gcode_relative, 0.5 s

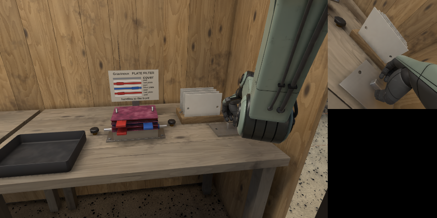R 122 -597 873, -16 -11 -98, 53 -85 1, 38, tips 20 28 149, 27 84 150, 5 85 150, -16 85 145. Base. Camera 158 280 1261, 32 -87 -37, -94 -35 0

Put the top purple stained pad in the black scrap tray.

G91 G1 X37.5 Y38.6 Z66.7 A0.6 B7.5 C13.1 S20.2
M100 (thumb) 0.2 6.8 0.0
M100 (index) 0.0 -8.1 0.0
M100 (middle) 0.0 -7.8 0.1
M100 (ring) -0.1 -9.6 0.1
